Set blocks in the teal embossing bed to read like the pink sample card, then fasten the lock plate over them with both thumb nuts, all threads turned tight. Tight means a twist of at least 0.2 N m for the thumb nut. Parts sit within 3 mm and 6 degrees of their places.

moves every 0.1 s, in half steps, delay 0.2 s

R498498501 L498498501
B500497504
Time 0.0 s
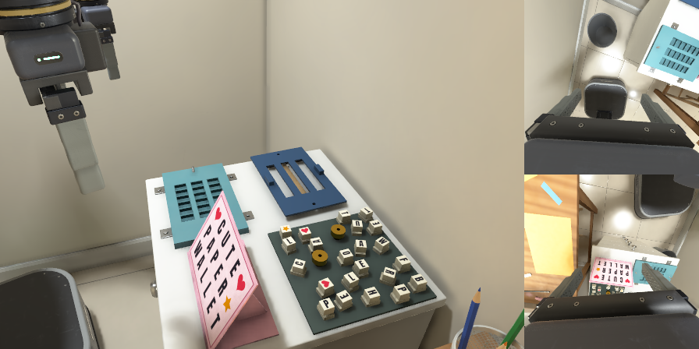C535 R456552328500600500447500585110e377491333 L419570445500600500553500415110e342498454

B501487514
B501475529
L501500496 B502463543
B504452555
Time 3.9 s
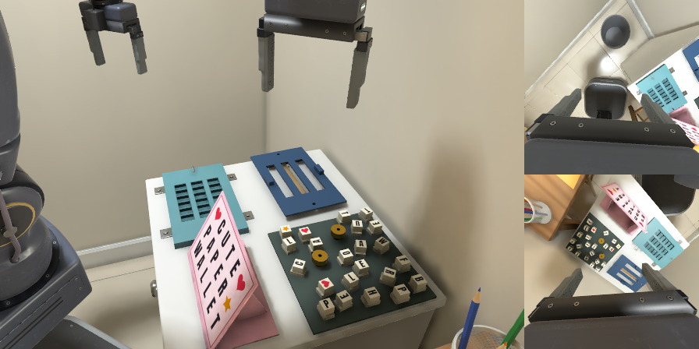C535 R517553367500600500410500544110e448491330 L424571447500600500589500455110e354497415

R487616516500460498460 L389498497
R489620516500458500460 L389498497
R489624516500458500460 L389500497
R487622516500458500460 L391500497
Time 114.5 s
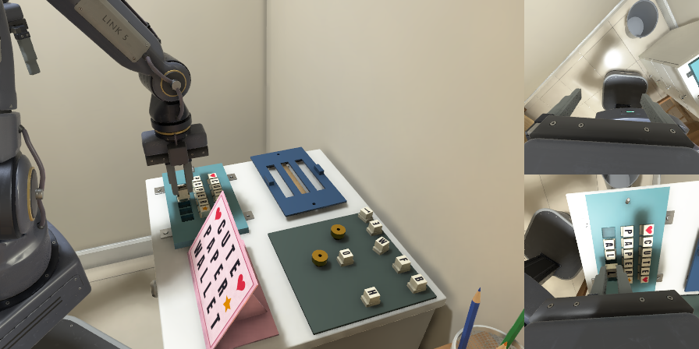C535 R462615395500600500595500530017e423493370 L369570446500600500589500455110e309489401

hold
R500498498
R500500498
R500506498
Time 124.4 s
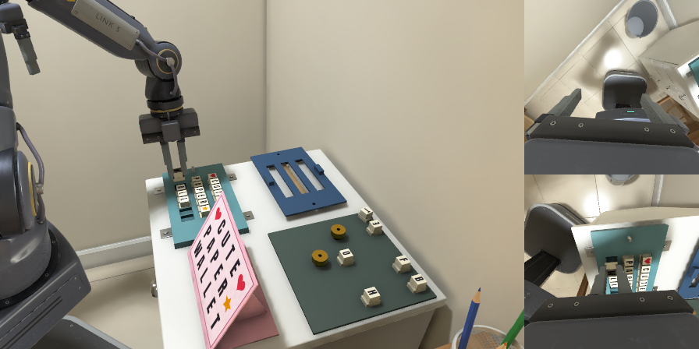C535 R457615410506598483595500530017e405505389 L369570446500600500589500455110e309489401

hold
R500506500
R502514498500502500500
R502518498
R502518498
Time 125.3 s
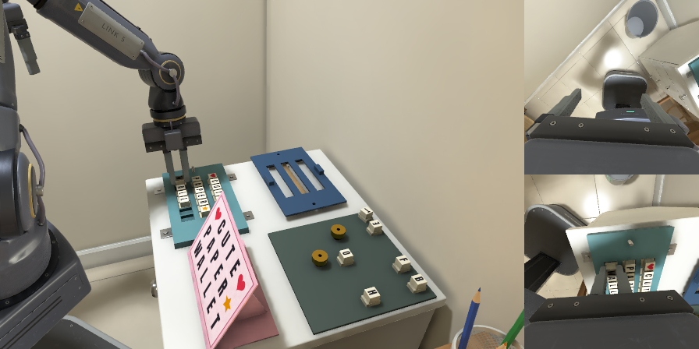C535 R457620410505598483595500530017e407507392 L369570446500600500589500455110e309489401

R500504500500500498506
hold
hold
R500496498
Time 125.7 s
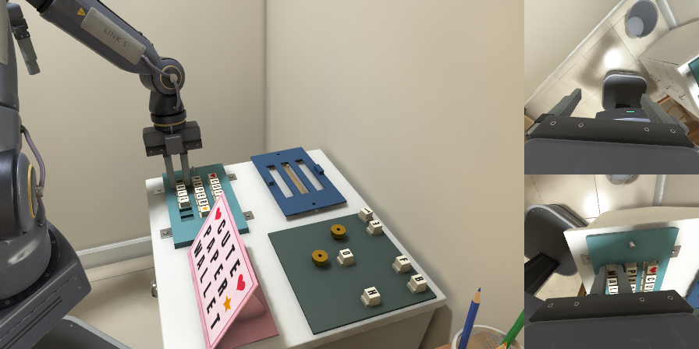C535 R457622411505598483596500530025e407508393 L369570446500600500589500455110e309489401

R500482498
R505464497500498500500
R529446489500486500500
R557440478500472502500
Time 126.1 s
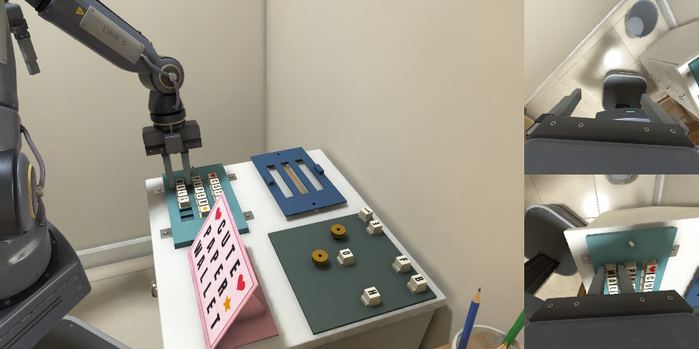C535 R457621411506598483595499530023e406507392 L369570446500600500589500455110e309489401

R588458468500460502500
R607484462500450500500
R618498460500446500500
R620500460500444500500
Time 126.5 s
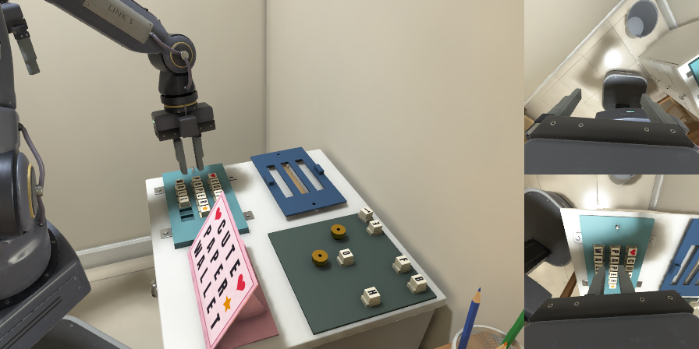C535 R468610407508598485589500546023e413501385 L369570446500600500589500455110e309489401

R618500460500444500500
R616498459500444498500
R613498461502446498500
R616498459502446500500
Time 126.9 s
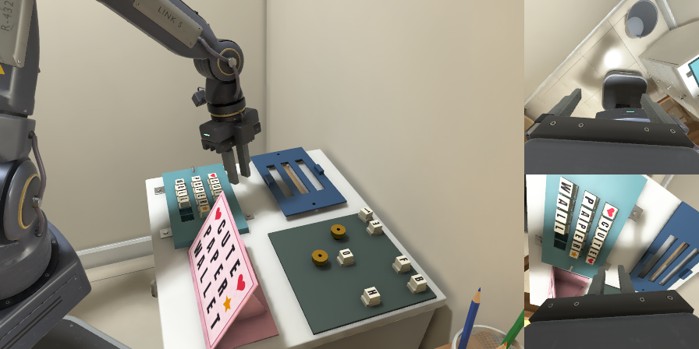C535 R494610398513599489563500578023e434500380 L369570446500600500589500455110e309489400

R620498458500444500500
R616498459500444500500
R616498459500444498500
R616500459500446498500
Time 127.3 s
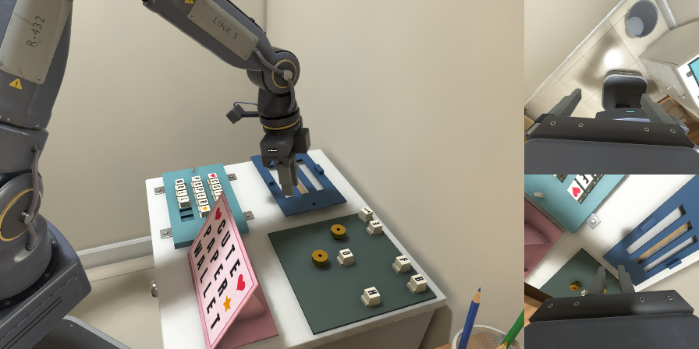C535 R515610391516599495532500595023e453502372 L369570446500600500589500455110e309489400

R616500459500444500500
R607502464502448500500
R579518470502462498500
R542534484500480498500
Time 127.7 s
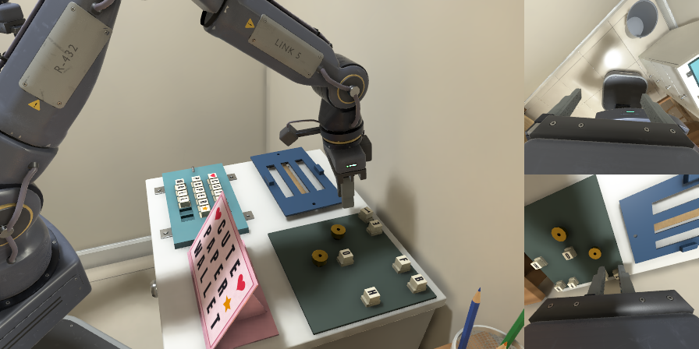C535 R543610382517599502487500599023e470510363 L369570446500600500589500455110e309489400

R515530495500490498500
R502516500
hold
R496502499
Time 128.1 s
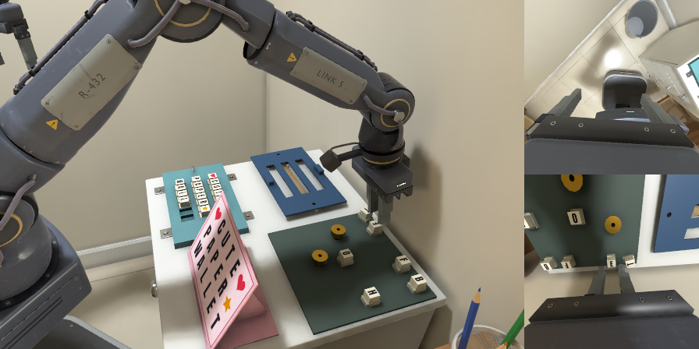C535 R555615378516599505469500595023e479519360 L369570446500600500589500455110e309489400

hold
R498498500
hold
hold
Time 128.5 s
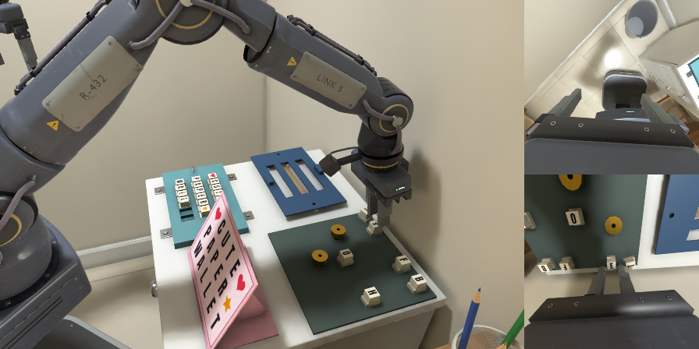C535 R555617378516598506468500595023e480519360 L369570446500600500589500455110e309489400

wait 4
R496508499500498500500
R496518499
R496524499
R496522499498500500490
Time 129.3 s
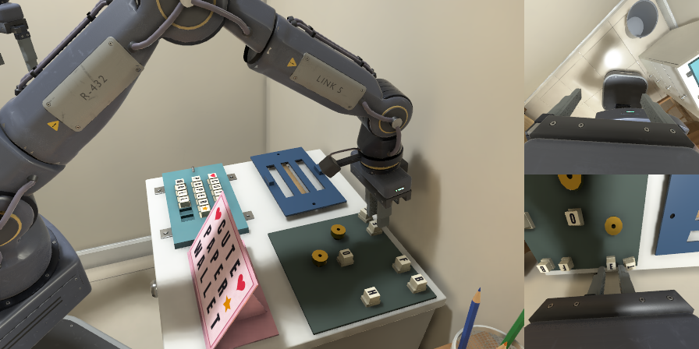C535 R555618378516598506467500594023e480519360 L369570446500600500589500455110e309489400

R498512500
R498502500
hold
R496496497
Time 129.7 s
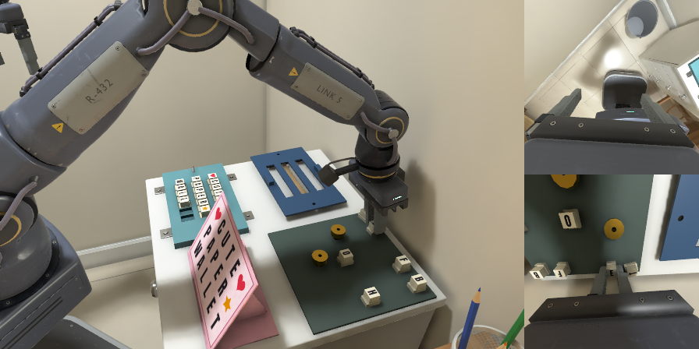C535 R555622378517598505467501594017e481521361 L369570446500600500589500455110e309489400

R491490494
R484486489
R475490483e485480495
R469500480e487482495
R478504486e493490497
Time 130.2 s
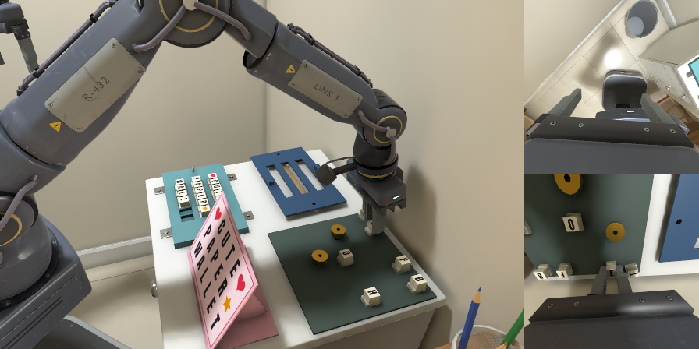C535 R554621377517598505467501594017e480519360 L369570446500600500589500455110e309489400

R489506494500500500510e500498500
R496504499500500500506e502504502
hold
hold
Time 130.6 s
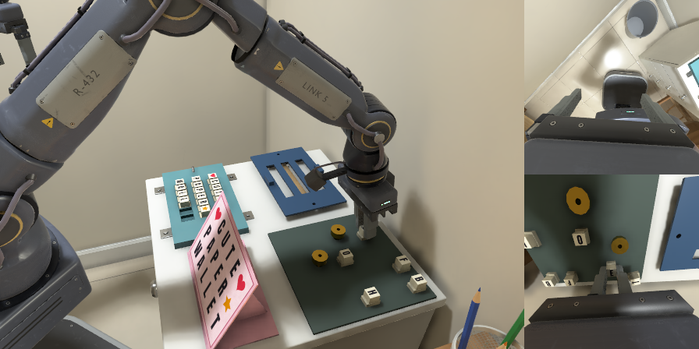C535 R549622374517598505467500594017e478517359 L369570446500600500589500455110e309489400

R498494500
R498482500
R498470498500504502500
R498468498499532504500
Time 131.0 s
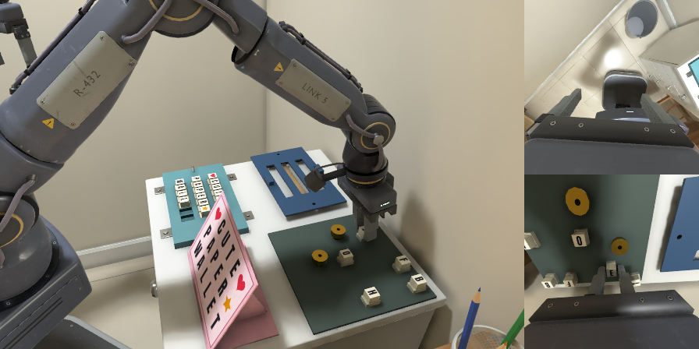C535 R549622374517598505467500595023e478517359 L369570446500600500589500455110e309489400

R498476498499564506500
R498488500501586506500
R498496500500596508500
R498500500500596508500
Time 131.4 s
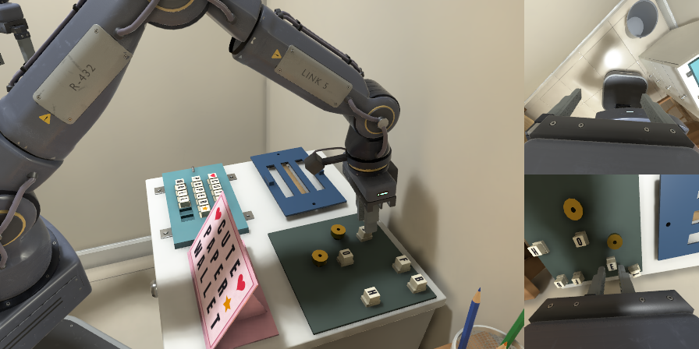C535 R549616374515599501490500599023e476516362 L369570446500600500589500455110e309489400

R498500500503598507500
R498500498505598505500
R498498498505594505500
R498498500506576503500
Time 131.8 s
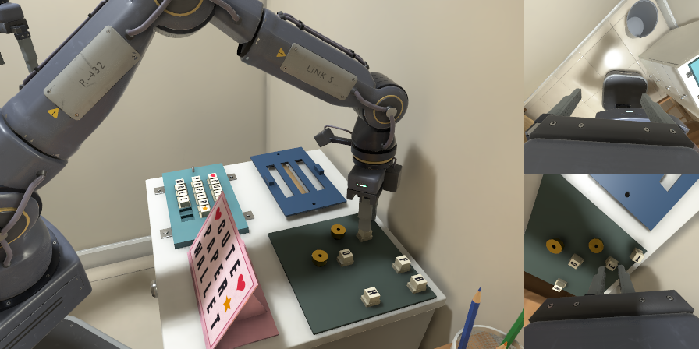C535 R549616374507600495557500583023e476521370 L369570446500600500589500455110e309489400

R498500500507554503500
R498500500507530503500
R498500500507514503500
R498498500
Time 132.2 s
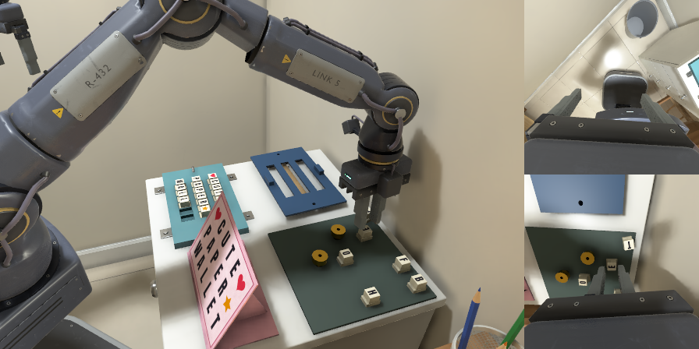C535 R549616374501600497592500539023e477525372 L369570446500600500589500455110e309489400

R498498498
hold
hold
R498510500500502498500
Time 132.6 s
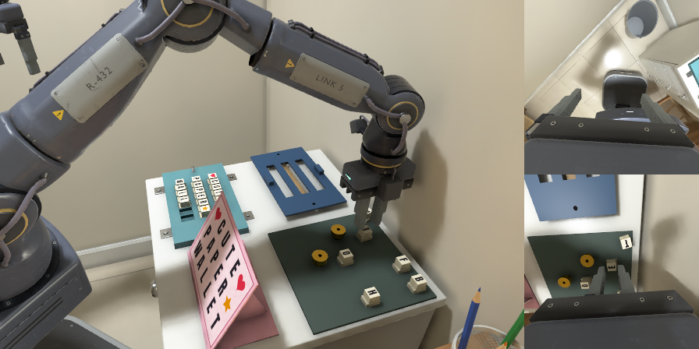C535 R549617374499600500594501533023e478525371 L369570446500600500589500455110e309489400

R498520498
R498526498500502498500
R498522500500502498490
R498512500
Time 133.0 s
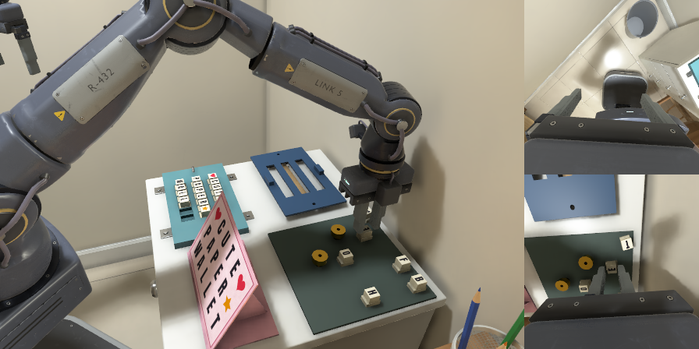C535 R549620374500600500595500532023e479526372 L369570446500600500589500455110e309489400

R498502500
hold
R498496500
R498480500500498500500
R494460501500494500500
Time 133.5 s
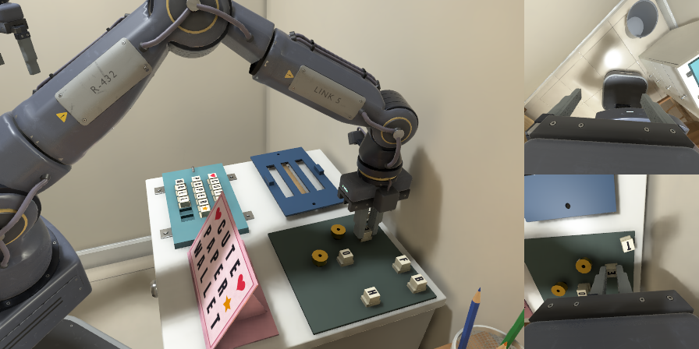C535 R549622374501600500595499531017e479527372 L369570446500600500589500455110e309489400

R471442505500470500500
R441438509500442500500e451432491
R418458515500418500500
R405484518498404502500
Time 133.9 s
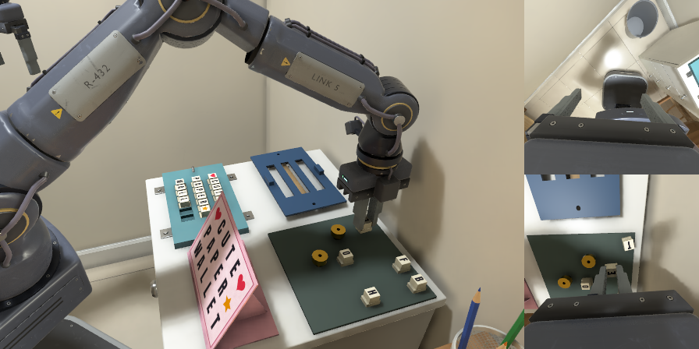C535 R547616374501600500591499541017e476522371 L369570446500600500589500455110e309489400

R396496521498394502500
R399498519500394502500
R397498519502392502500
R399498519500394500500
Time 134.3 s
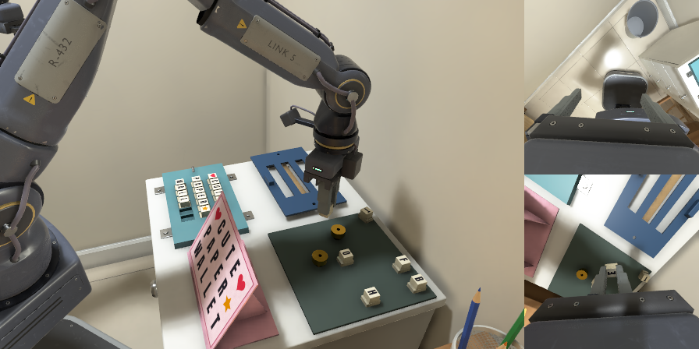C535 R528610378501600500547500588017e464507366 L369570446500600500589500455110e309489401

R399496519500396500500
R396498521500394502500
R397498519500394502500
R399498517500396500500
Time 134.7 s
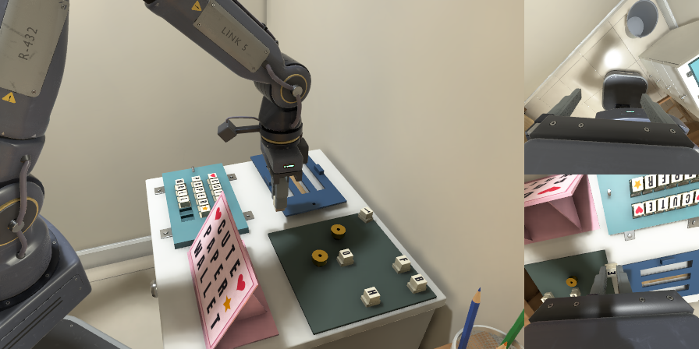C535 R507610382501600501471500596017e456498356 L369570446500600500589500455110e309489401

R399498517500396500500
R399498519500396502500
R399498519500394502500
R403502518500400502500
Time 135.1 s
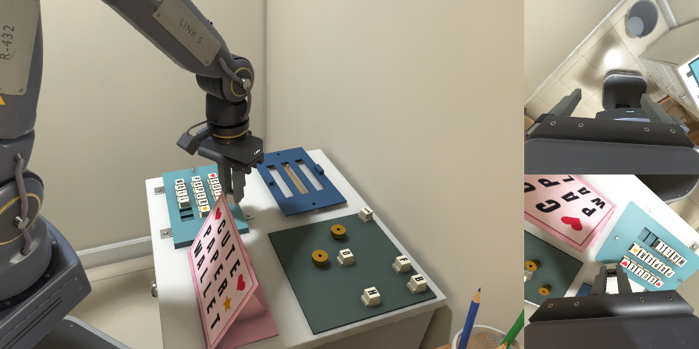C535 R485610386500600500412500548017e450493347 L369570446500600500589500455110e309489401

R428516513500426500500
R452528507500450500500
R477526504500476502500
R492516500
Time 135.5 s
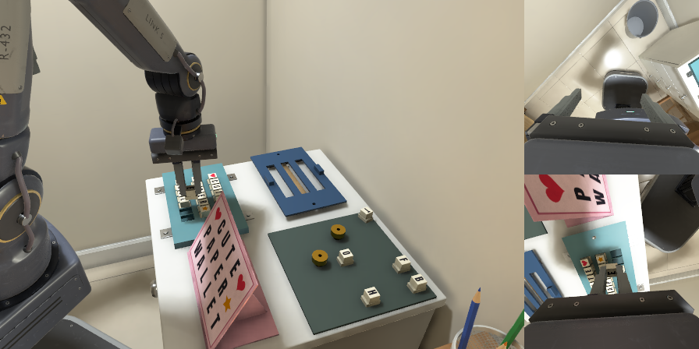C535 R467611390500600500401500485017e448492345 L369570446500600500589500455110e309489401

R498506498
hold
hold
hold
